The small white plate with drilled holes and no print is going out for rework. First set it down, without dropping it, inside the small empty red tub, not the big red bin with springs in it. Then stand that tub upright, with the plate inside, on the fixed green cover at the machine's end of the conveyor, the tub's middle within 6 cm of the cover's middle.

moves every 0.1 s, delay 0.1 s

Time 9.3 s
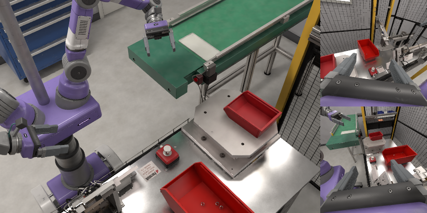C550 R413726412578547541552489415094e322676443 L495728517517534408401509485094e424675543

hold
L505502499501500500500
L512506496502499501500
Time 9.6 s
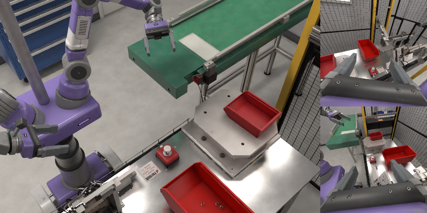C550 R413726412578547541552489415094e322676443 L495728517517535408401509485094e424675543

L524513492504498502500
L535519488506497503500
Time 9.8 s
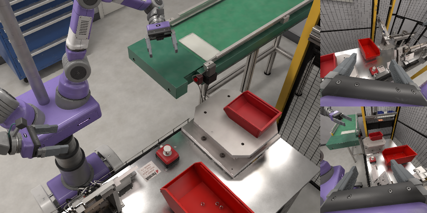C550 R413726412578547541552489415094e322676443 L498730516517537409402508485094e426675544

L542523485507496503500
L545524484507495503471
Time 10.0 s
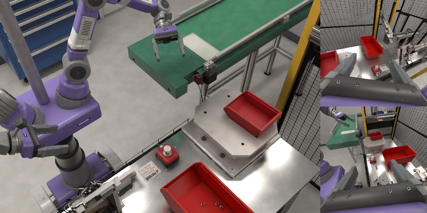C550 R413726412578547541551489415094e322676443 L507734514518541411402506483094e430677545

L546525483507494502500
L546526482507494502460
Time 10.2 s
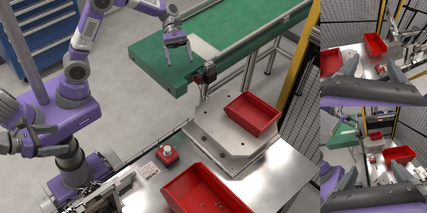C550 R413726412578547541551489415094e322676443 L517740510520546414402505480073e437680545

L546526482507493502472
L546527482507492501500
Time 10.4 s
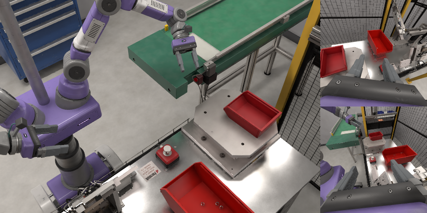C550 R413726412578547541551489415094e322676443 L526745507523551417403504476045e444684545

L546527481507492501500
L545528481507492501500
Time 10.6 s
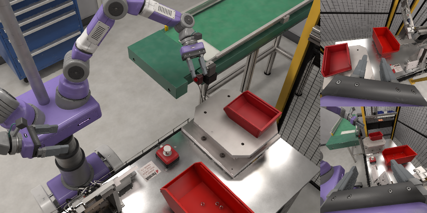C550 R413726412578547541551489415094e322676443 L536751503527555421404505471038e450688544

L544529481507491500500
L543530481507491499500
